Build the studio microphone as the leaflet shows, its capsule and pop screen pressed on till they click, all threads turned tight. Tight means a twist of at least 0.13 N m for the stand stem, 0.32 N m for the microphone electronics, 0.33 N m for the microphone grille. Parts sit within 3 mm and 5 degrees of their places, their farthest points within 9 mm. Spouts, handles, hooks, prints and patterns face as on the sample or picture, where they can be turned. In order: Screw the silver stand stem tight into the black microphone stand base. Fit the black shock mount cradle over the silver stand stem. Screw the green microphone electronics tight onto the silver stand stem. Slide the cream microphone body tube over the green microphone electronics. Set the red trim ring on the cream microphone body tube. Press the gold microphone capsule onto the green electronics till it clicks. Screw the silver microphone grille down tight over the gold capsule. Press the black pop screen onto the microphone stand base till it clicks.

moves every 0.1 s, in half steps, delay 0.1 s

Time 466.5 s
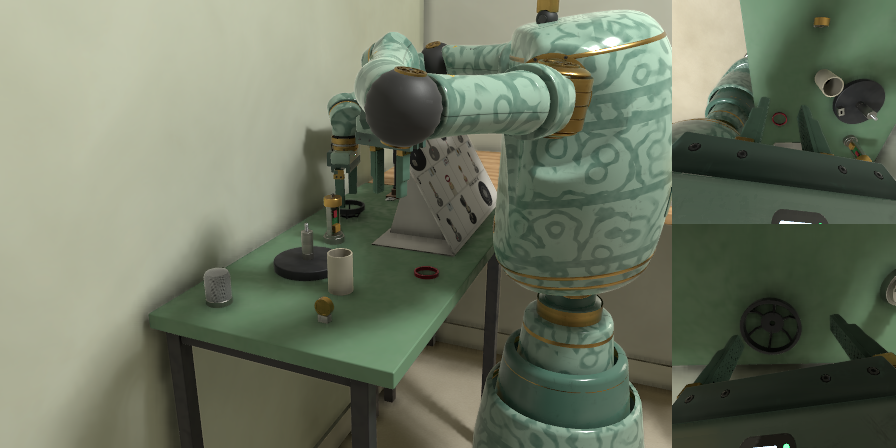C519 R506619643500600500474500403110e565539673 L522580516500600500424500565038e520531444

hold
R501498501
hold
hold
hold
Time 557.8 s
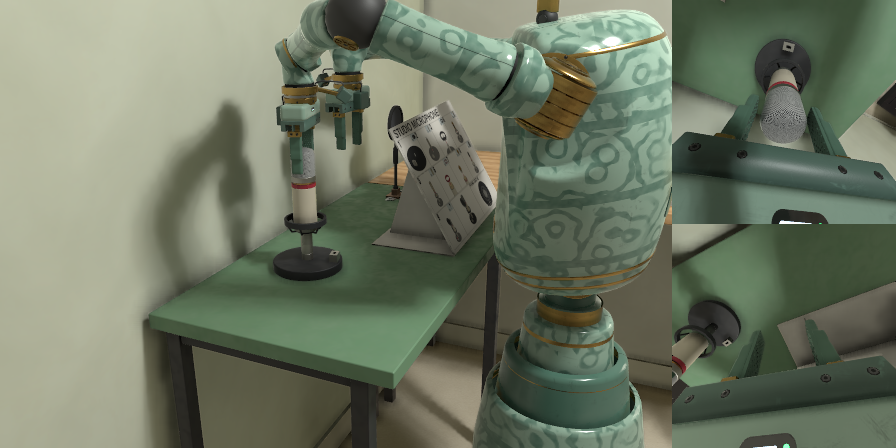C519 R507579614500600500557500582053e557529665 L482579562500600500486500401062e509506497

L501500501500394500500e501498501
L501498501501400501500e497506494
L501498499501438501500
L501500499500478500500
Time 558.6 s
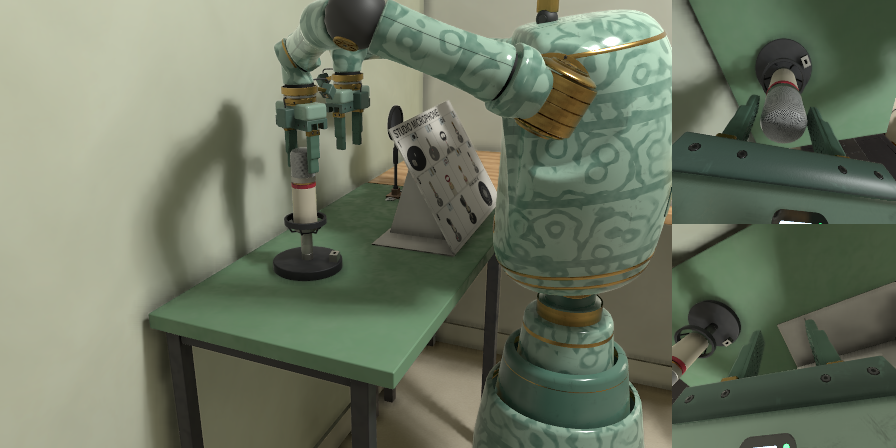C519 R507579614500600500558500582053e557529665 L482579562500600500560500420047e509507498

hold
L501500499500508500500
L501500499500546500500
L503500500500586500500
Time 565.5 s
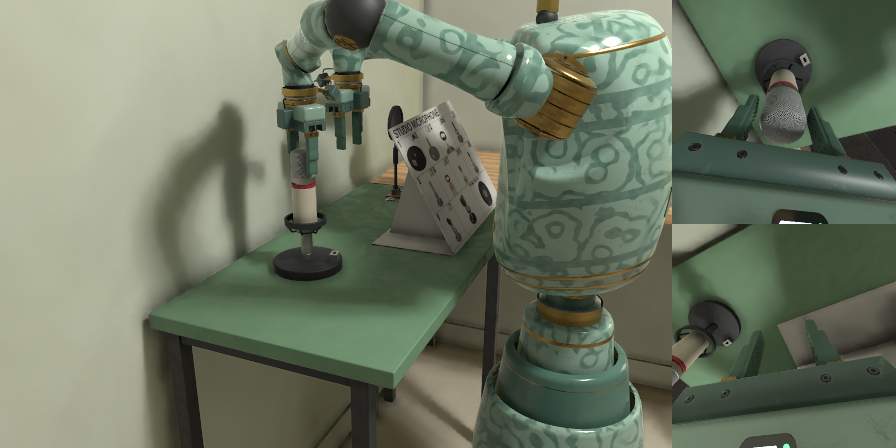C519 R507579614500600500557500582053e557529665 L482580562500600500559500419062e509506498

hold
L500498500500500500480
hold
hold
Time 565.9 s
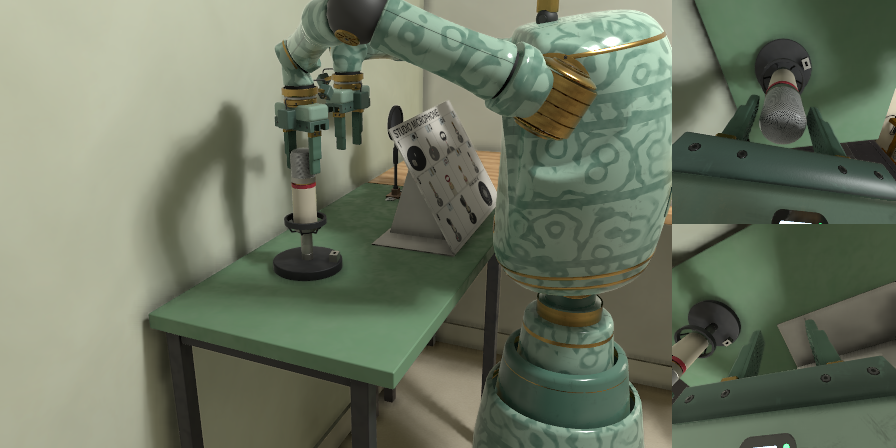C519 R507579614500600500558500582053e557529665 L482580562500600500567500426048e510505499

hold
L501498499500508500500
L501498499500546500500
L501498499500586500500
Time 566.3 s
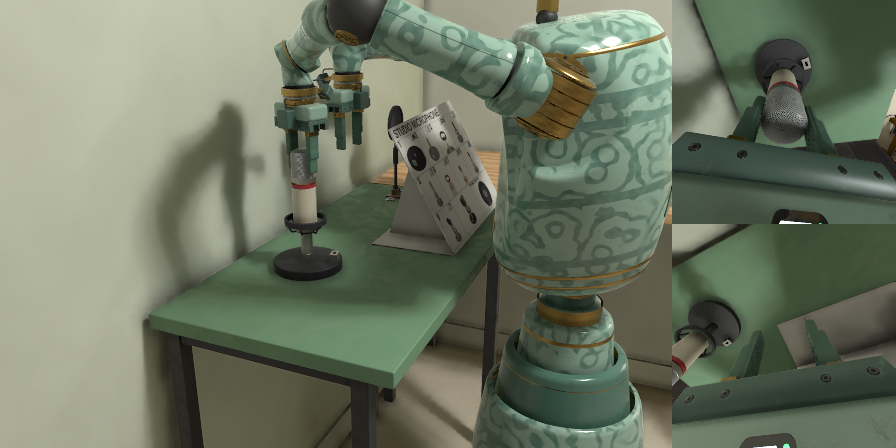C519 R507579614500600500557500582053e557529665 L482580562501600500565499424047e509505499

L501498499500604500500
L503498500500606500500
L501498501499606499500
L501498501499606499500
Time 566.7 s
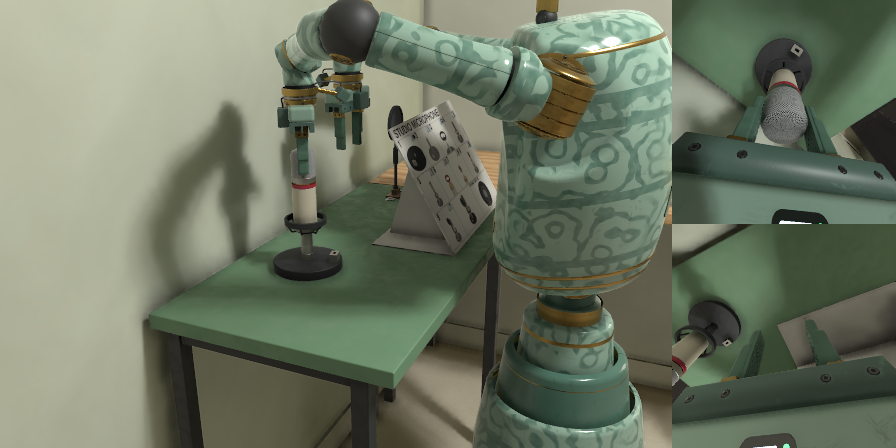C519 R507579614500600500557500582053e557529665 L482580562500600500498500400047e506512495

L503498500500608500500
L503498500499608499500
L503498500499606499500
L503498500499606499500
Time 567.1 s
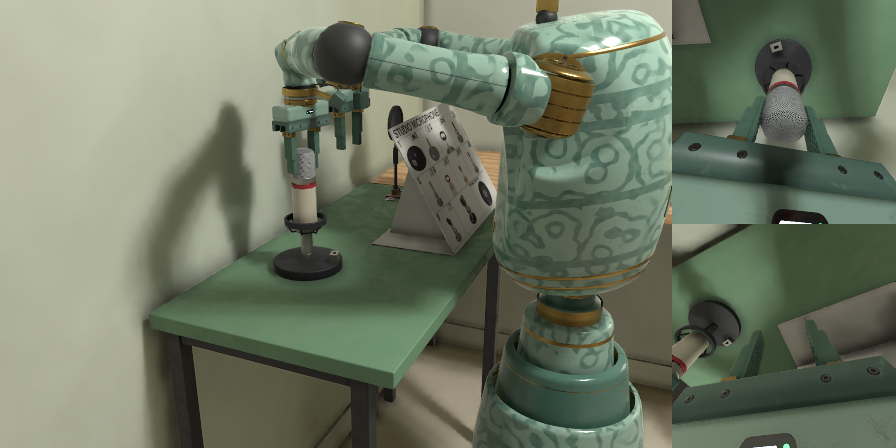C519 R507579614500600500557500582053e557529665 L482580562500600500426500433047e504520494

L501498501499606499500
L501498501499606499500
L503496500499608499500
L504496502499606499500
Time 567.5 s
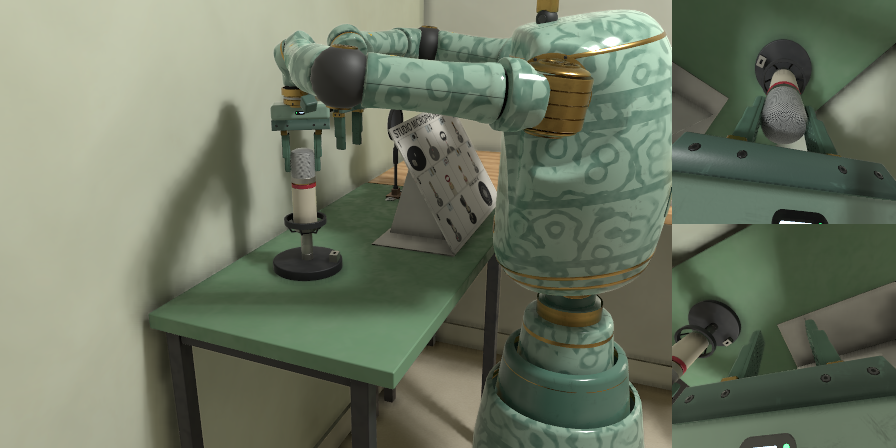C519 R507579614500600500557500582053e557529665 L482580562500600500400500508047e503528493

L503496503499606499500
L503496503499608499500
L504496502500608500500
L504496502500606500500
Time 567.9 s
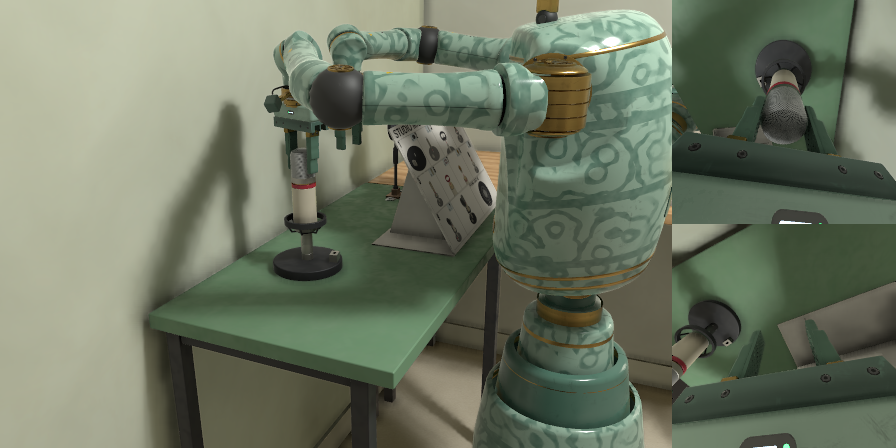C519 R507579614500600500557500582053e557529665 L482580562500600500438500579047e502536494

L503496503499606499500
L503496503497606500500
L503496503499606501500e502536514
L503496503499608501500
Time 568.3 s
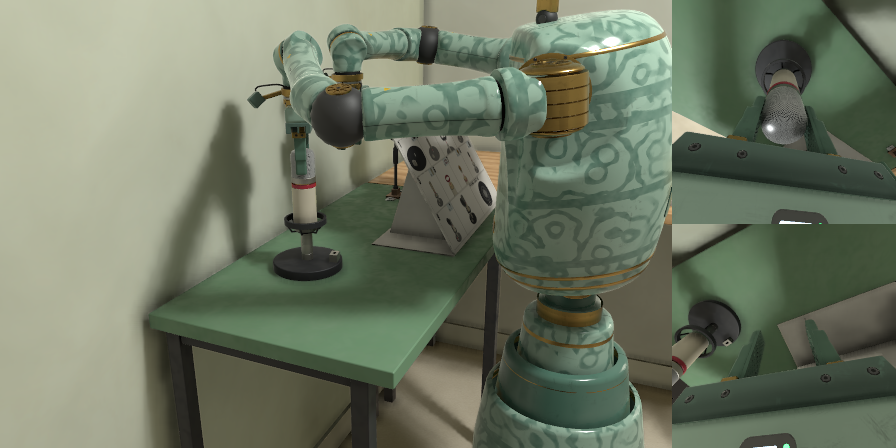C519 R507579614500600500557500582053e557529665 L482580562500600500514500599047e502543495

L501496501499608501500e503514509
L501496501499606501500e500500503
L501496501499606501500e500496503
L501496501499608501500e499494501
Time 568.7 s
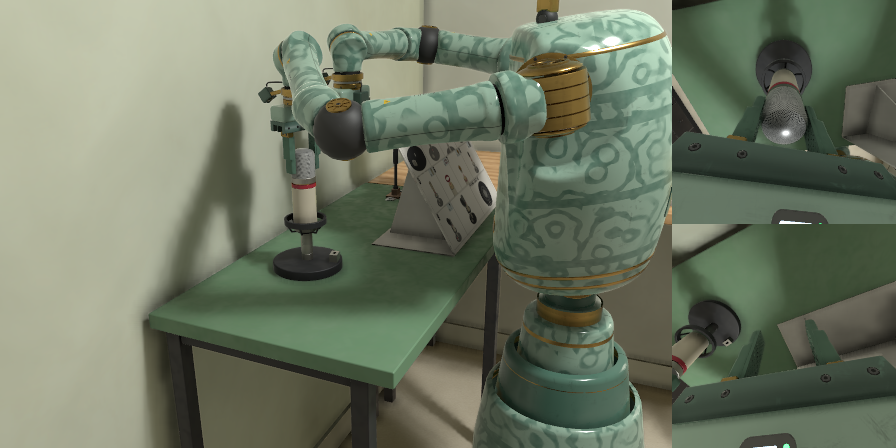C519 R507579614499600500558500582053e557529665 L482580562500600500582500557047e503547497

L501496501499608501500
L501496501499600501500
L501496501499562501500
hold
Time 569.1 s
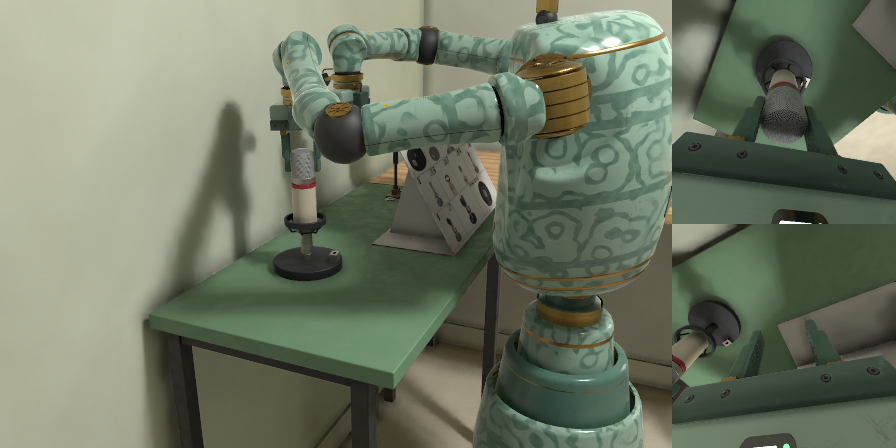C519 R507579614500600500557500582053e557529665 L482581562501600500598499481047e503550498

hold
hold
L501496501500500503515
hold
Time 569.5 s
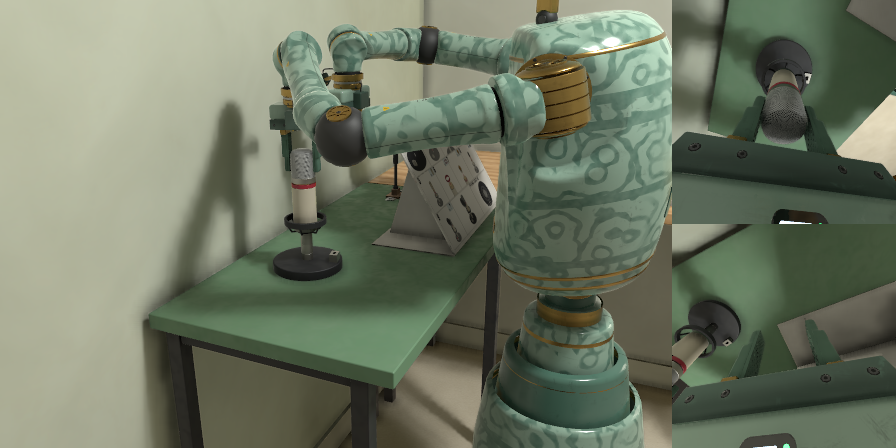C519 R507579614500600500557500582053e557529665 L482581562501600500596499472047e503550498

hold
hold
L501500499500476500500
L503498500500432500500
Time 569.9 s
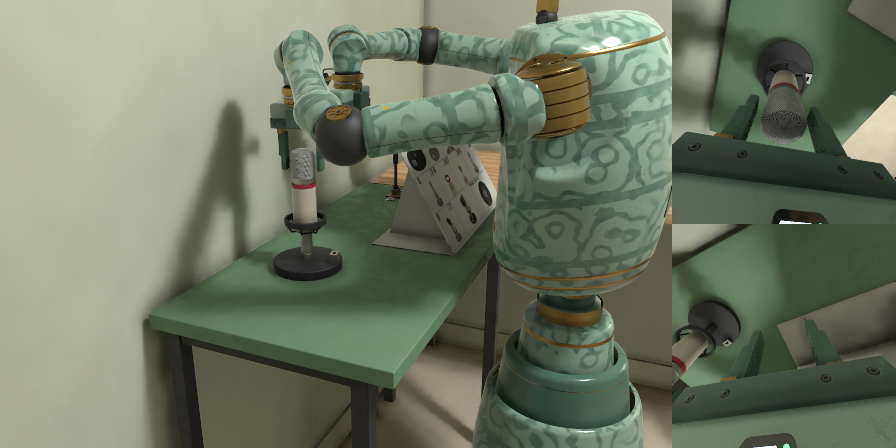C519 R507579614500600500558500582053e557529665 L482580562500600500596500472062e503550498

L503498500500402500500
L501500499501394499500
L501500499503394500500
L501498499501394501500
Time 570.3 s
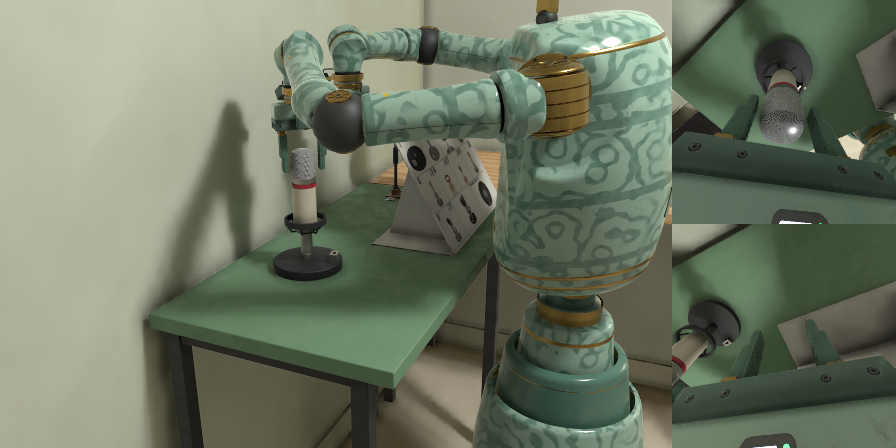C519 R507579614500600500558500582053e557529665 L482580562500600499593500536062e502544496

L501498499500394500500
L500498500500394500500
L500498500500394500500e502472496
L501498499500394500500
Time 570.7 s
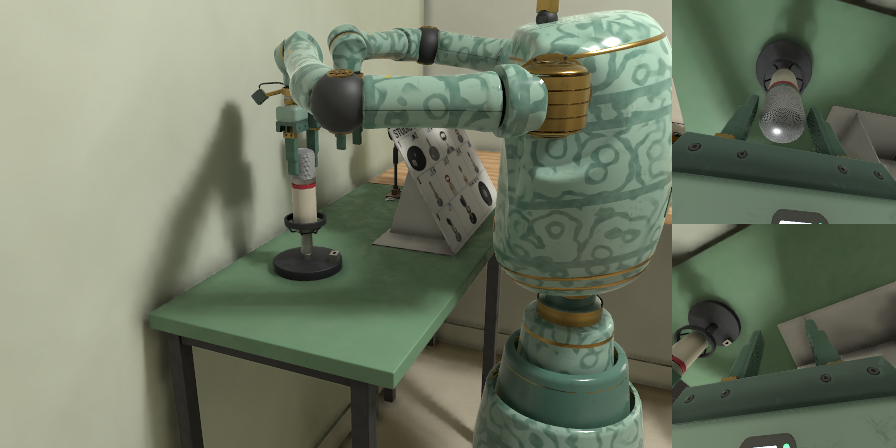C519 R507579614500600500558500582053e557529665 L482580562500600499538501592062e502535494

L501500499501394501500
L501500499501394501500
L501498499500394500500
L501498501500394500500
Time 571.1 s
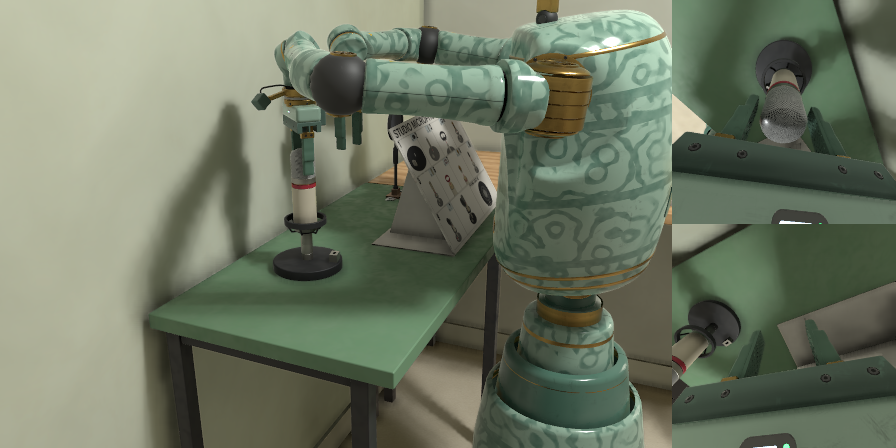C519 R507579614500600500557500582053e557529665 L482580562500600500459500591062e503529493

L501498501501394501500
L501498499501394501500
L501500499500394500500
L501500499501394499500
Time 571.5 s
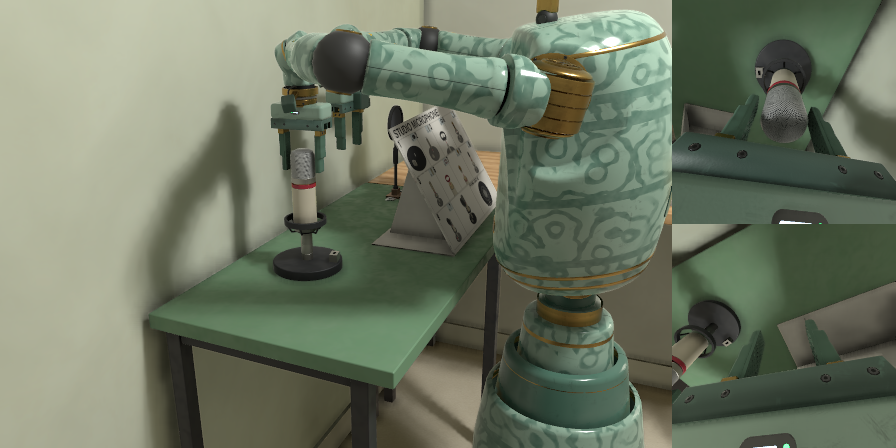C519 R507579614500600500557500582053e557529665 L482580562500600500405500532062e504521494

L501498499500394500500
L501498499500394500500
L501498499501394501500
L503498500501394501500
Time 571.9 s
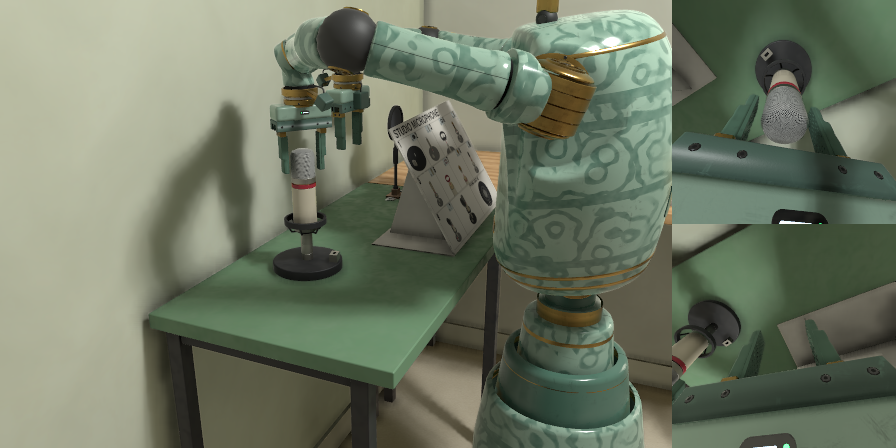C519 R507579614500600500557500582053e557529665 L482580562500600499412500453062e506514495

L500498500500394500500e516460517
L500498500500394500500e512472510
L501498499501394501500e501494504
L501500499501394501500e499502499
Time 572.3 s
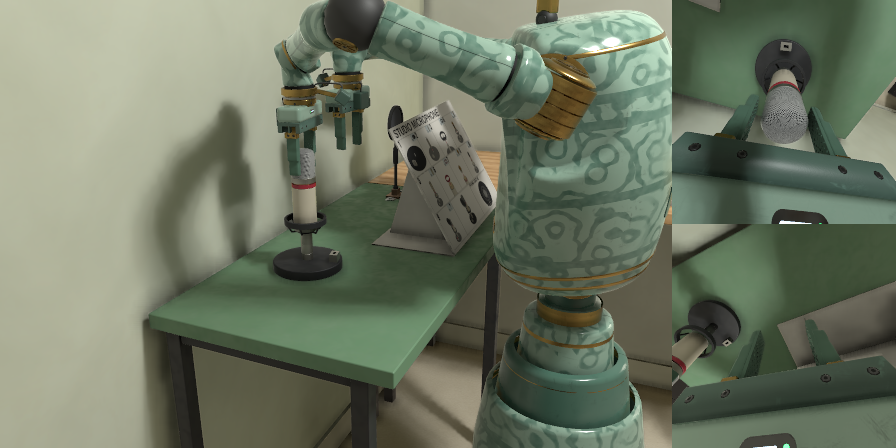C519 R507579614500600500557500582053e557529665 L482580562500600500474500404062e509507498

L501500499500394500500e501498501
L501498501500394500500e501498501
L501498501501418501500
L501498499500460500500
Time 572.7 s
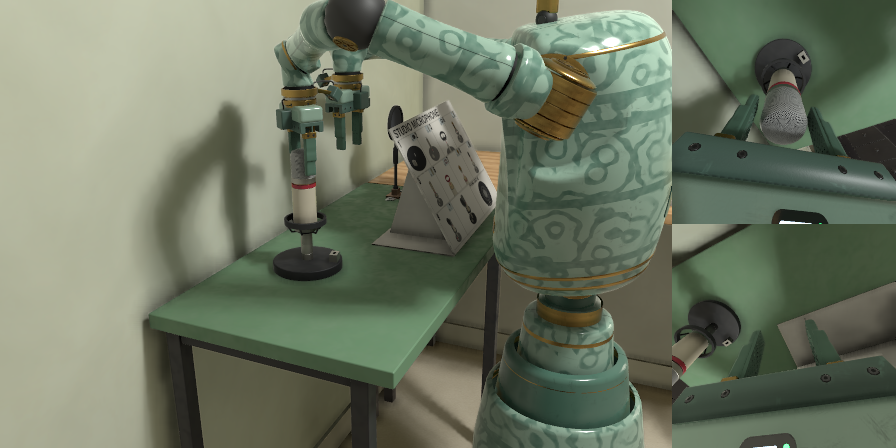C519 R507579614500600500557500582053e557529665 L482580562500600500552499415062e509507498

hold
hold
L500500500500502500479
hold
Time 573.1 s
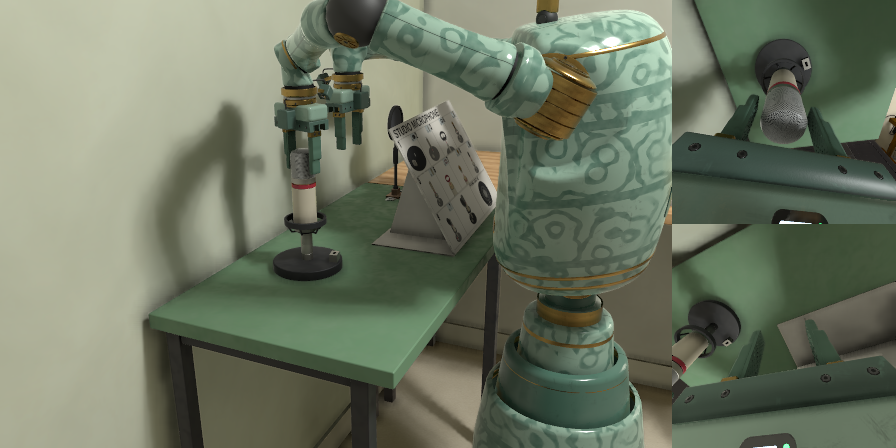C519 R507579614500600500558500582053e557529665 L482580562501600500566499425062e509506498

hold
hold
L503500500500524500500
L503500500500568500500
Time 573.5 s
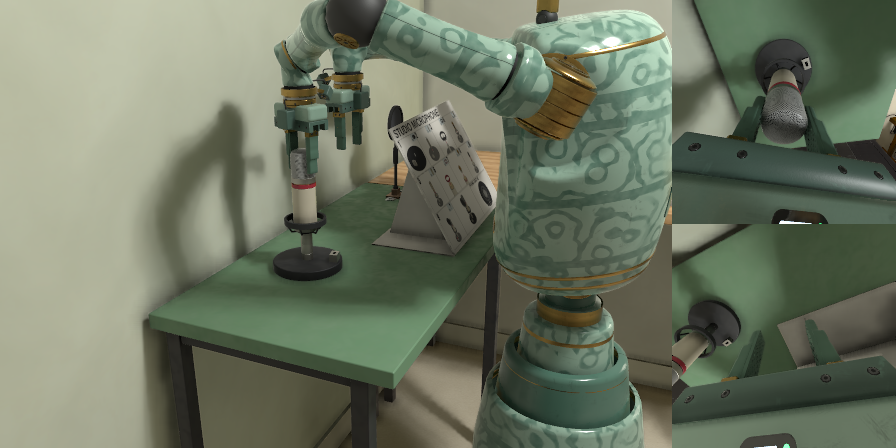C519 R507579614500600500557500582053e557529665 L482580562501600500564499423047e509506498

L503500500500598500500
L501500501500606500500
L501500501500606500500
L501500501500608500500
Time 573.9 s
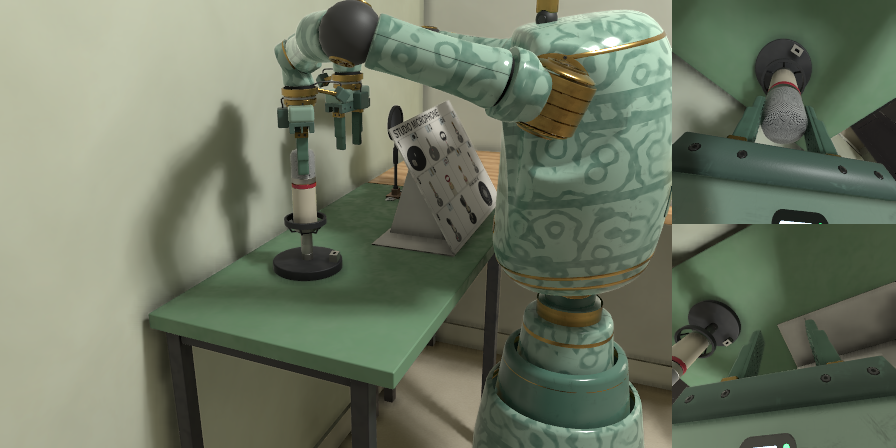C519 R507579614500600500557500582053e557529665 L482580562500600500498500400047e506512496

L501498501499608499500
L501498501499606499500
L501498501499608499500
L501498501499608499500
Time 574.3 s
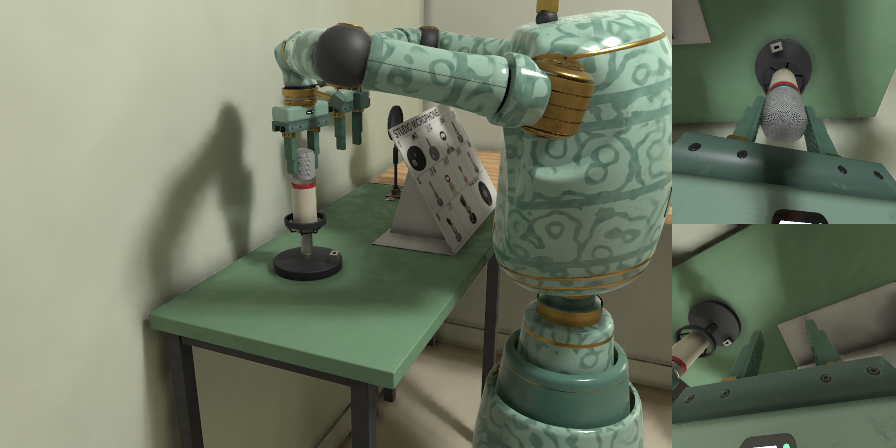C519 R507579614500600500557500582053e557529665 L482580562500600500426500433047e504520494

L503498503499606499500
L503498503499606499500
L503498503499608499500
L503498503500608500500
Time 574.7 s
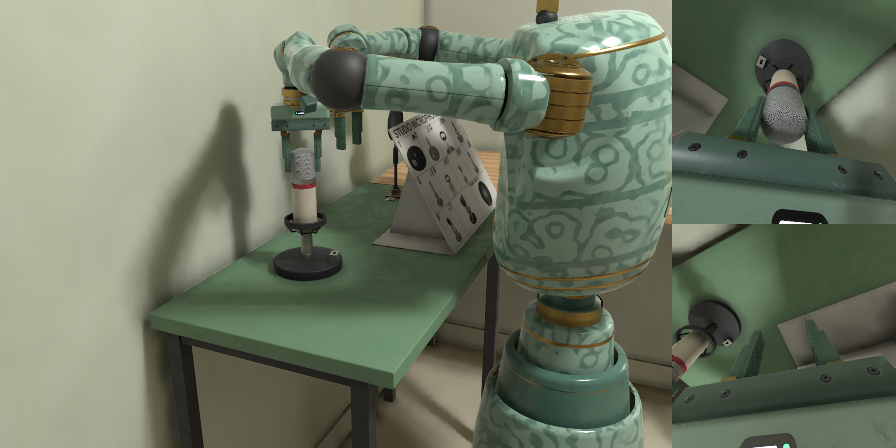C519 R507579614500600500557500582053e557529665 L482580562500600500400500509047e503528493

L503498503500606500500
L503498503499606499500
L503498503500608500500
L503498503500608500500
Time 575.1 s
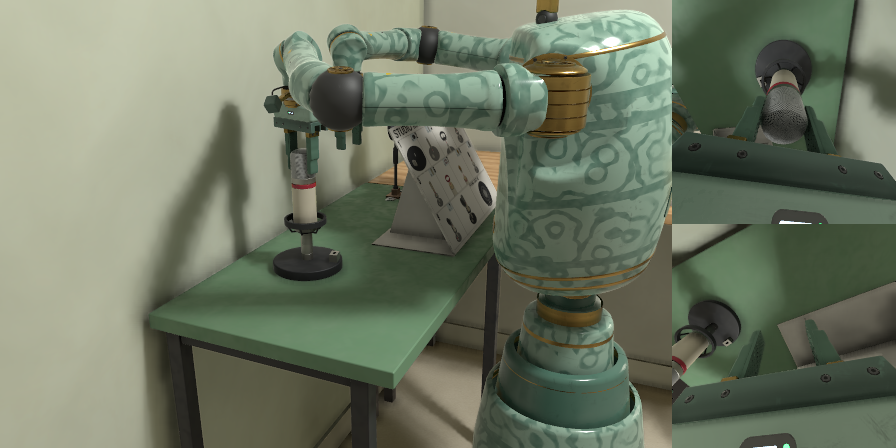C519 R507579614500600500557500582053e557529665 L482580562500600500438500579047e502535494

L503496503500608500500
L503496503499606501500
L503496503499606501500e502536517
L503496503499608501500
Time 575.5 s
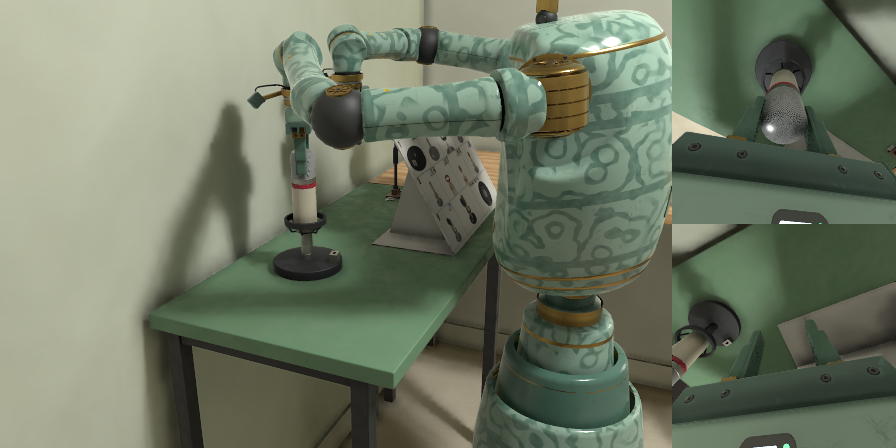C519 R507579614500600500558500582053e557529665 L482581562500600500515500599047e502542495

L503496503499608501500e503518509
L503496503499608501500e500502506
L503496503499608501500e500498503
L503496503499606501500e500494503
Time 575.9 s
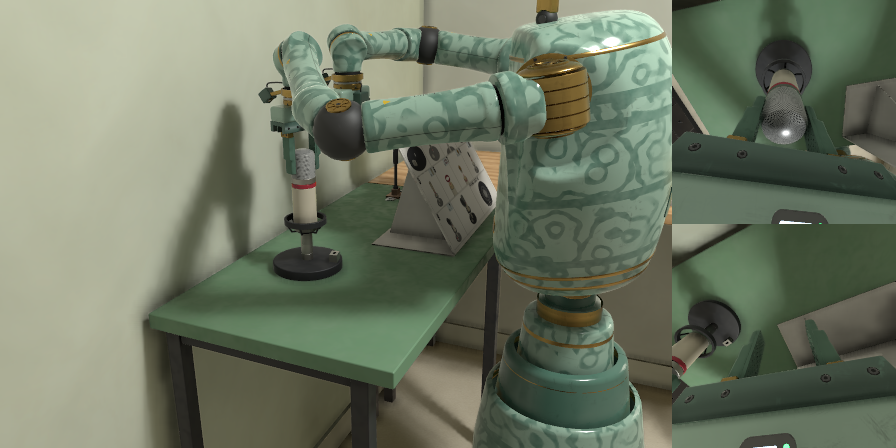C519 R507579614500600500557500582053e557529665 L482581562501600500583499557047e503547497

L503496503499606501500
L501496501499608501500
L501496501499584501500
L503496503500540503500
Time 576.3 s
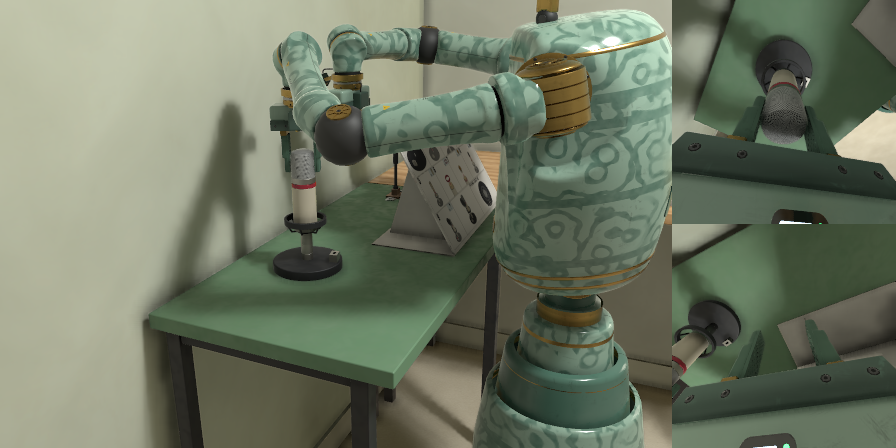C519 R507579614500600500558500582053e557529665 L482581562501600500598499481047e503550498

hold
hold
hold
L501496501500500503515
hold
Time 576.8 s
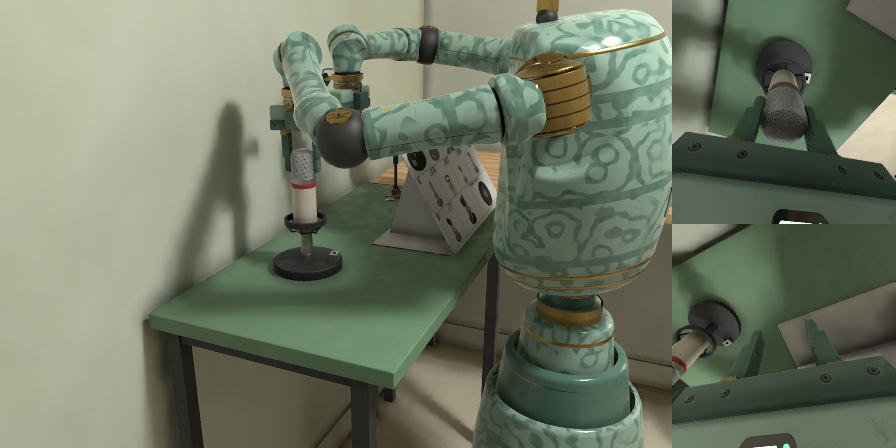C519 R507579614500600500557500582053e557529665 L482581562501600500596499471047e503551498

hold
L501498501500498500500
L501500501500474500500
L503500500500432500500
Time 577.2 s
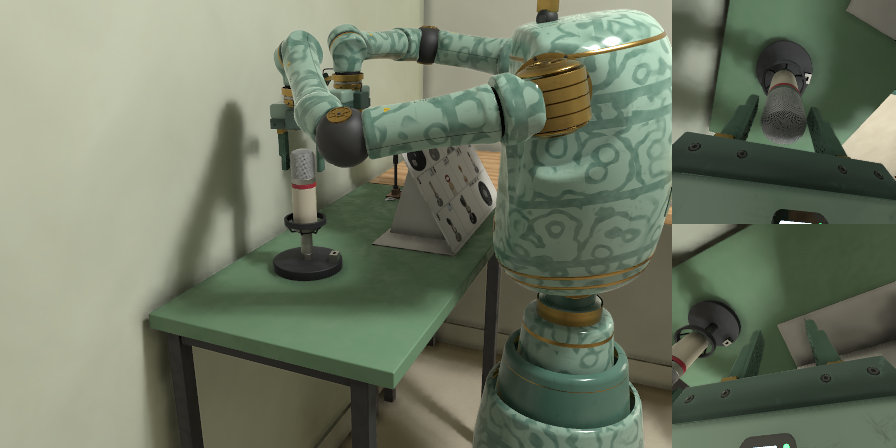C519 R507579614500600500558500582053e557529665 L482580562500600500597499474062e503551499

L501498499500402500500
L501498499501394501500
L501498499501394501500
L500498500500394500500
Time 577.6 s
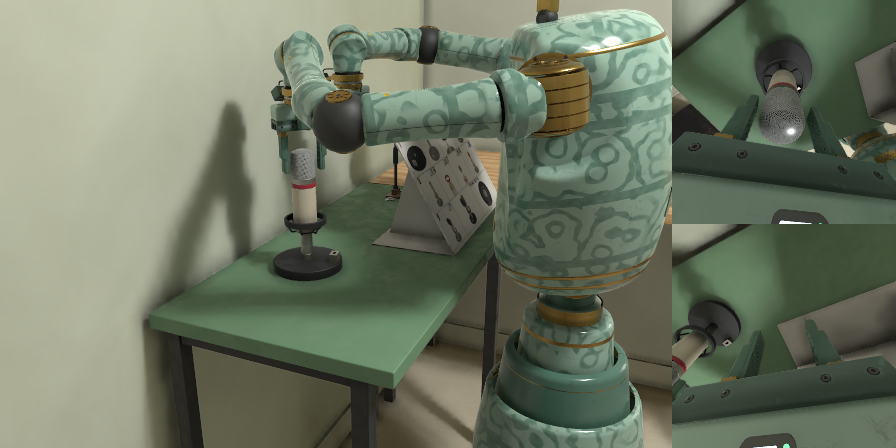C519 R507579614500600500557500582053e557529665 L482580562500600500590500545062e502544496

L500498500500392500500
L501500499501392501500
L501500499501394501500
L501498499501394499500
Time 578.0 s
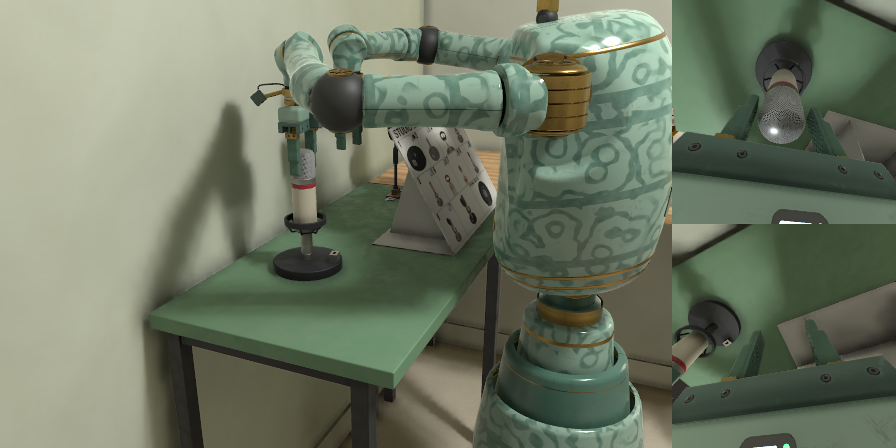C519 R507579614500600500557500582053e557529665 L482581562500600499528501596062e502536494

L501498499501394499500
L500498500500394500500
L500498500499392501500
L501498499501392501500
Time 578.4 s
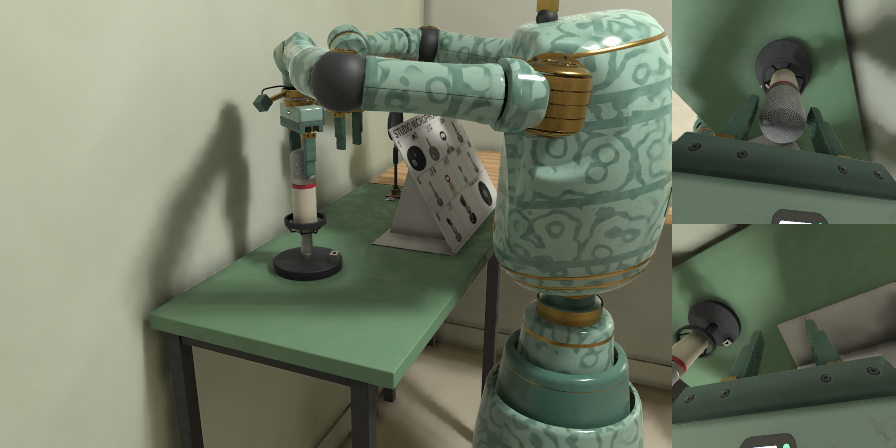C519 R507579614500600500557500582053e557529665 L482580562500600500449501586062e503529494

L503498500501394501500
L501500499500394500500
L501500499500392500500
L501498499500394500500
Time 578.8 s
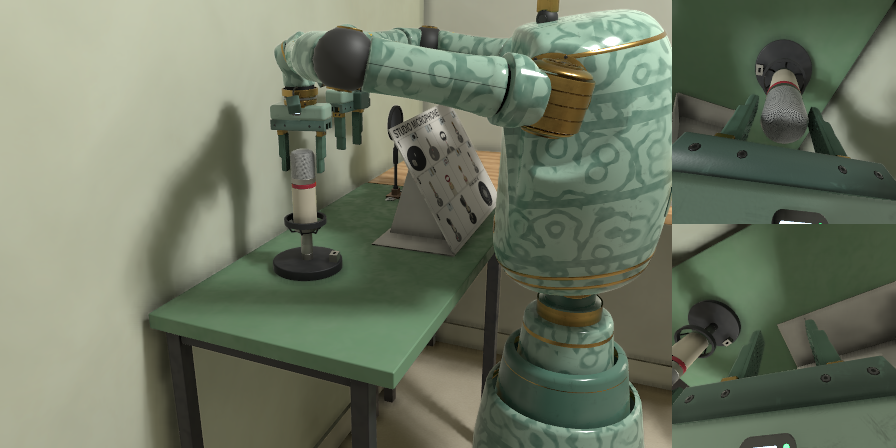C519 R507579614500600500557500582053e557529665 L482581562500600500402500521062e504521494

L501498499500394500500
L501498499501392501500
L500498500501392501500
L501500499500394500500
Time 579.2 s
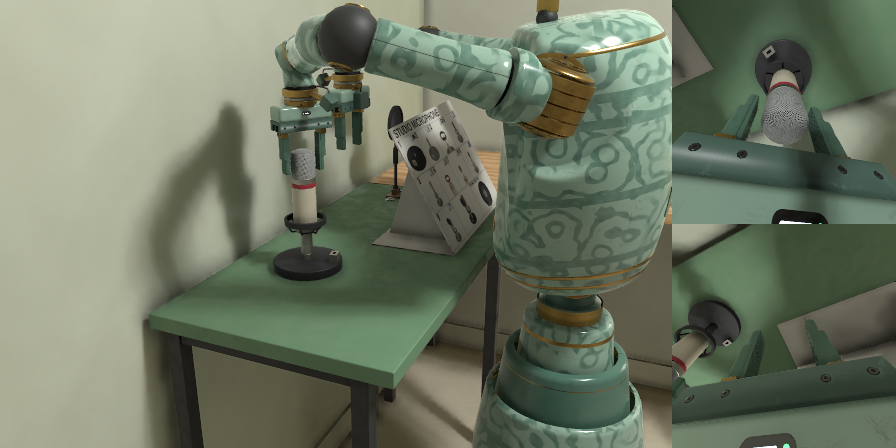C519 R507579614500600500557500582053e557529665 L482580562500600500418500443062e506514495

L501500499500394500500
L500498500501394501500e510476510
L500498500501394501500e506488503
L501498499500392500500e503494506
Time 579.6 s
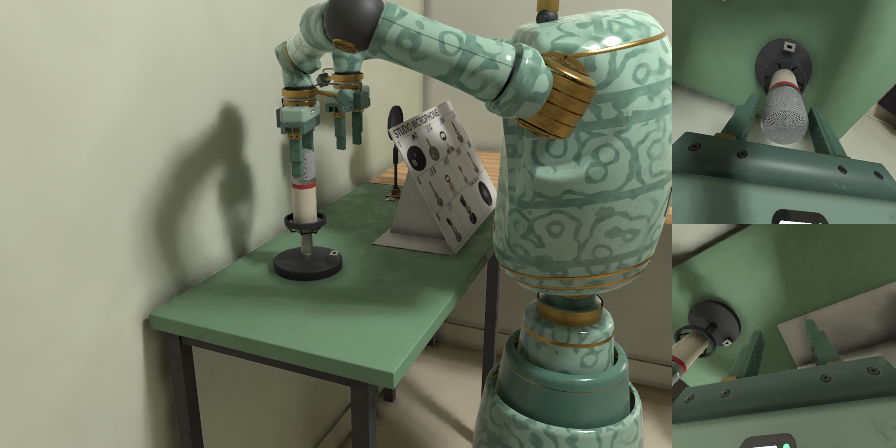C519 R507579614500600500557500582053e557529665 L482580562500600500486500401062e508507498

L503498500500392500500e500500503
L501498501501394501500e499502499
L501500499501418501500
L501498499500460500500
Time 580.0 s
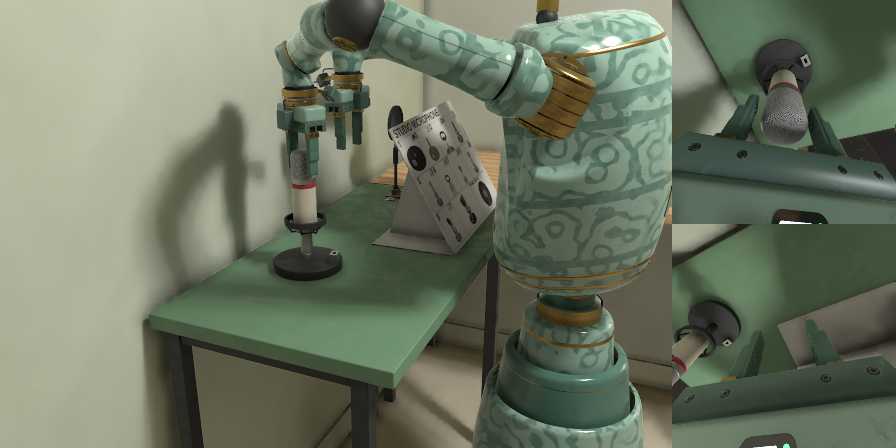C519 R507579614500600500557500582053e557529665 L482580562500600500561500421062e509507498

hold
hold
L501500499500502500479
hold
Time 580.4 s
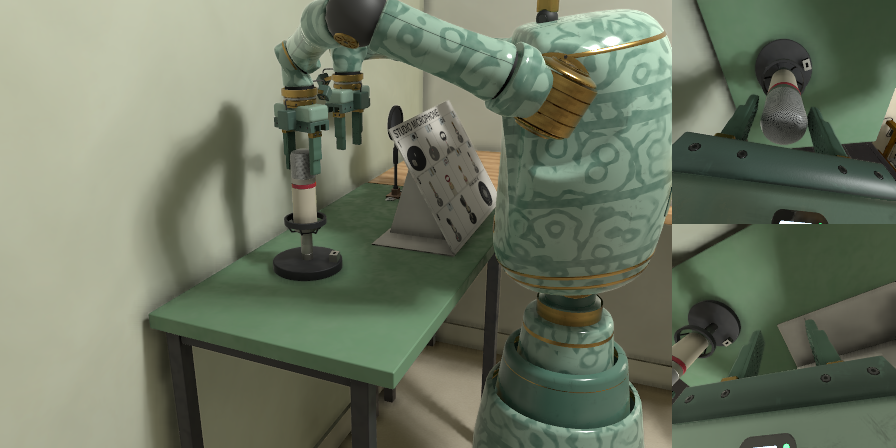C519 R507579614500600500558500582053e557529665 L482580562500600500568499427062e509506499

hold
hold
L500500500500524500500
L501500501500564500500
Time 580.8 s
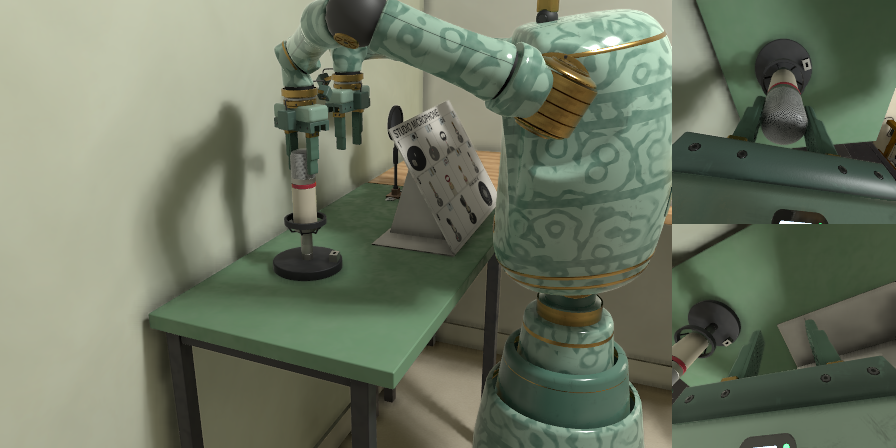C519 R507579614500600500557500582053e557529665 L482580562500600500566499425047e509506498

L501500501500592500500
L501500501500602500500
L501500501500602500500
L501500501500602500500
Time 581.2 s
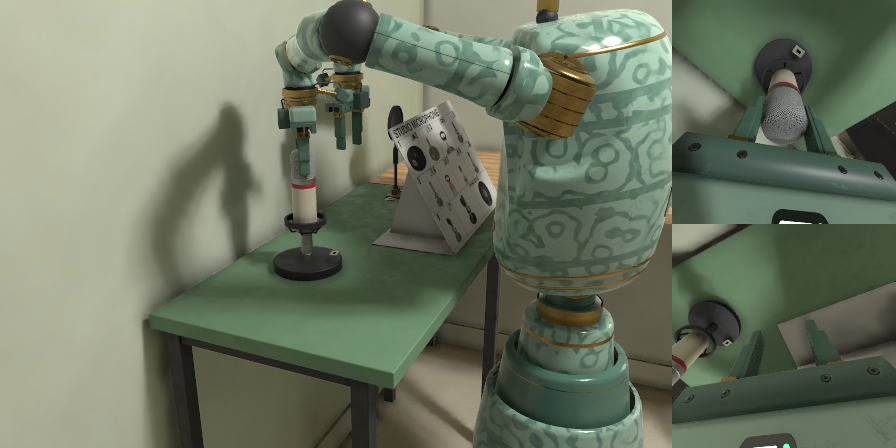C519 R507579614500600500557500582053e557529665 L482580562500600500504500400047e507512496

L501500501499602499500
L501500501499602499500
L501500501499602499500
L501502501499602499500
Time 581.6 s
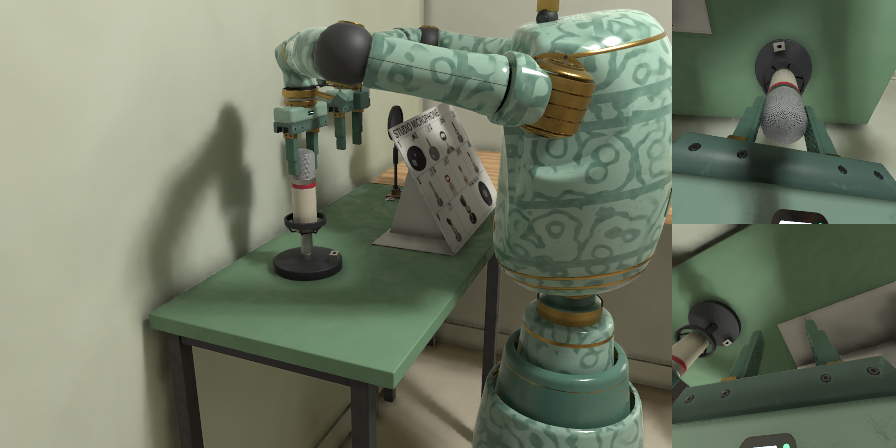C519 R507579614500600500557500582053e557529665 L482581562500600500433500425047e504519494

L503502503499602499500
L503502503499602499500
L503502503499602499500
L503502503497602500500
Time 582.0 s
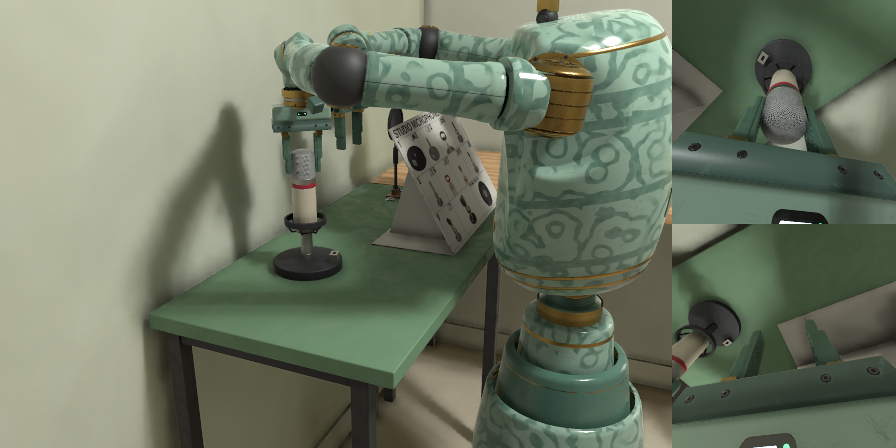C519 R507579614500600500557500582053e557529665 L482581562500600500400500493047e503527493

L503502503497602500500
L503502503499602499500
L503502503499602499500
L503502503499602501500
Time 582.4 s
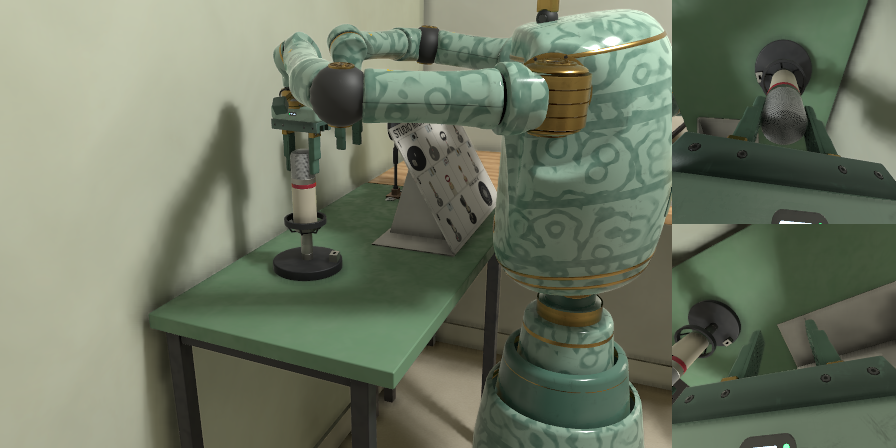C519 R507579614500600500557500582053e557529665 L482581562500600500424500565047e502534493

L503502503499602501500
L503502503497602500500e501540513
L503502503499602501500
L503502503499604501500
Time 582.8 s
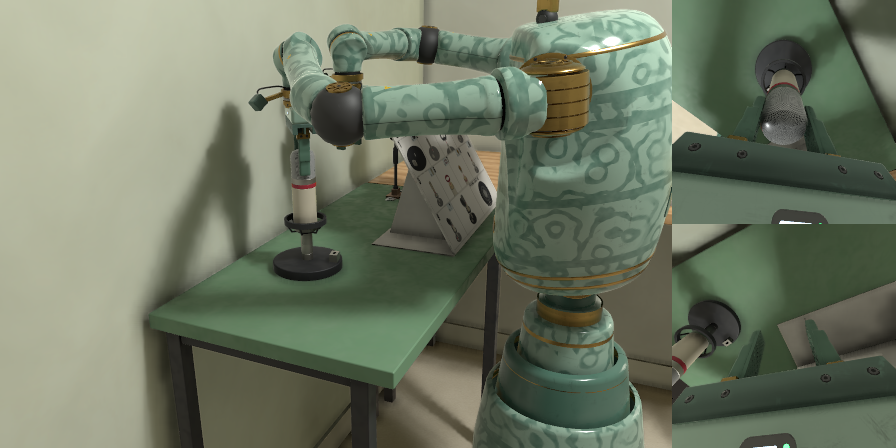C519 R507579614500600500558500582053e557529665 L482581562500600500490500600047e502541495

L503504503499602501500
L503504503499602501500
L503504503499580501500e501514507
L503504503499540501500
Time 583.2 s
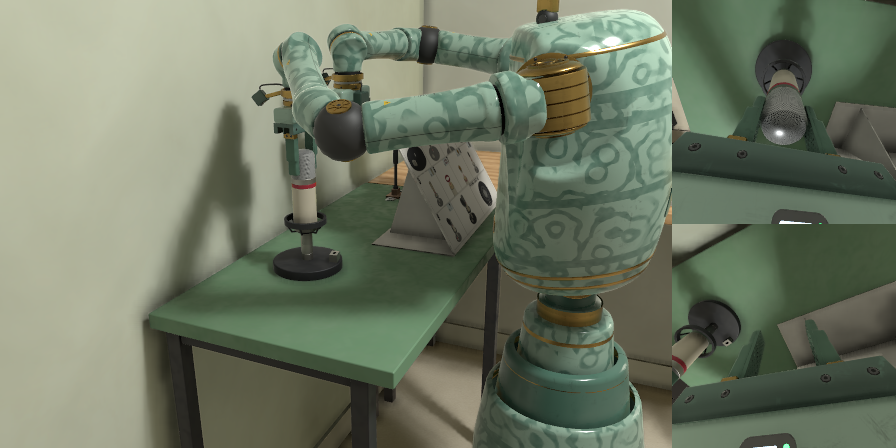C519 R507579614500600500557500582053e557529665 L482581562501600500560500580047e503548497

hold
hold
L503504503499504501515
hold
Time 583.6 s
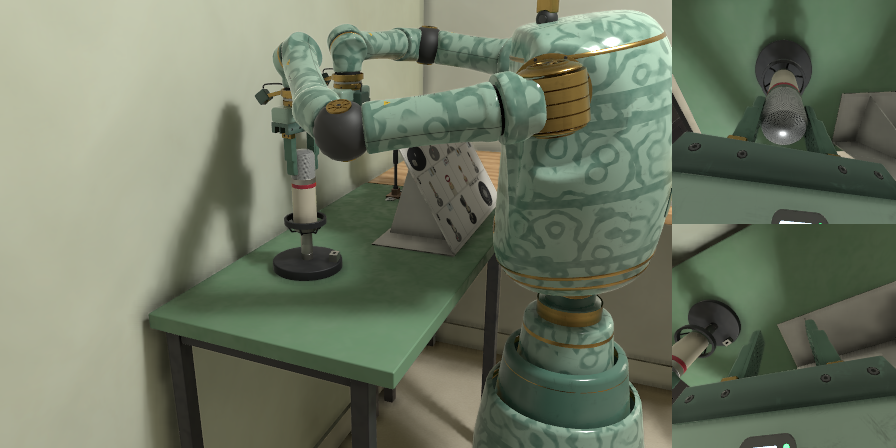C519 R507579614500600500557500582053e557529665 L482581562501600500567499574047e503548497

hold
L501498499
hold
hold
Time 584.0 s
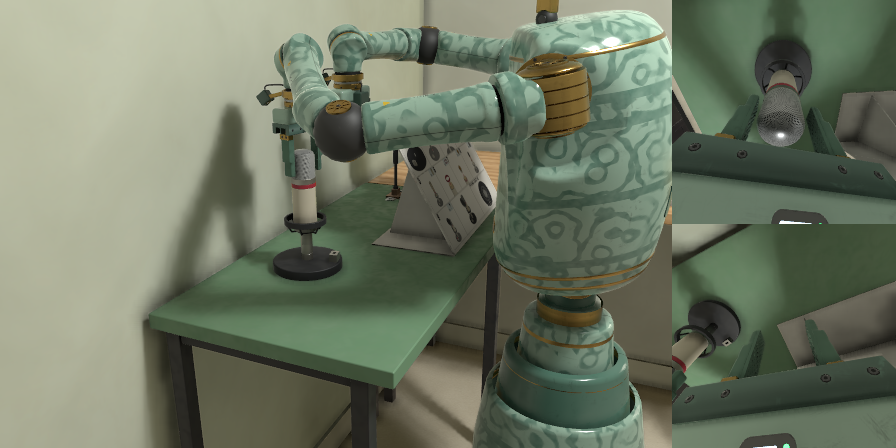C519 R507579614500600500558500582053e557529665 L482582562500600500568500573062e503548497

hold
R512500524500484500500 L500464500
R521498549500468500492 L502430496
R525494559500464500500 L503416483e498424480
R527490557500462500500 L498426463e501422460
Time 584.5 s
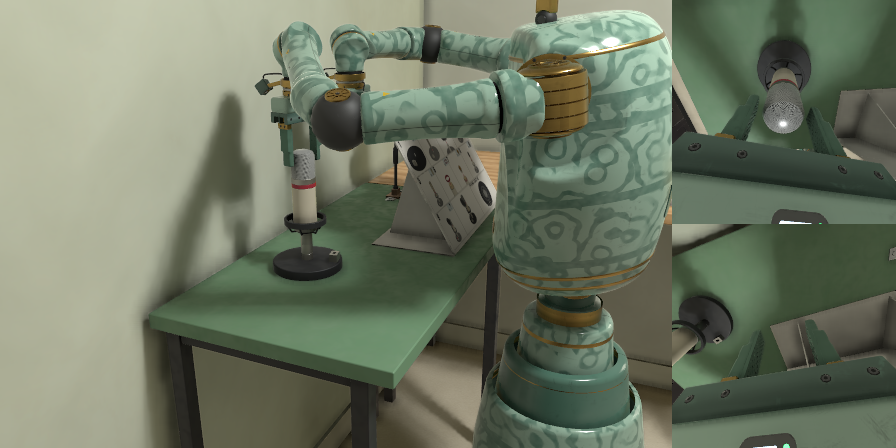C519 R509579619500600500547500588048e561529668 L482574562500600500568500573062e502542497

R524486554500462500500 L494462432
R524484554500464500500 L493502408
R524482554501464499500 L493522399
R524482554503462500500 L493530399
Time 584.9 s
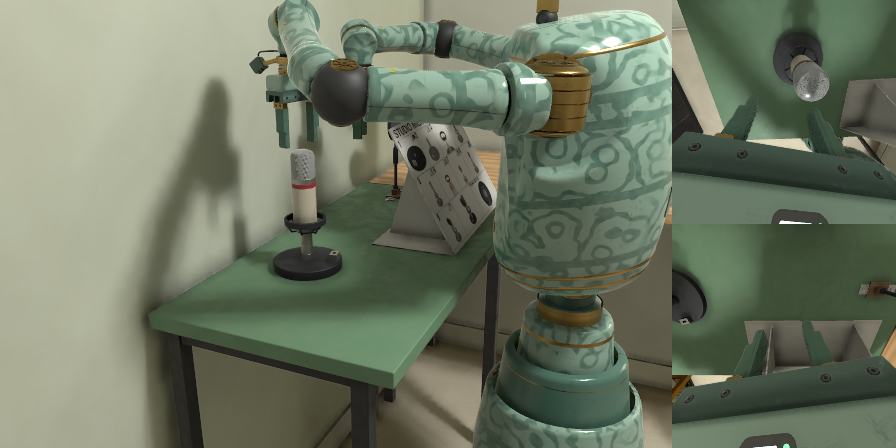C519 R515577632500600499521501598045e571526676 L481565548500600500568500573062e503533484

R524480554501462501500 L492532401
R525480556500464500500 L492534401
R524480554501464499500 L493534402
R524482554501462499500 L493534408
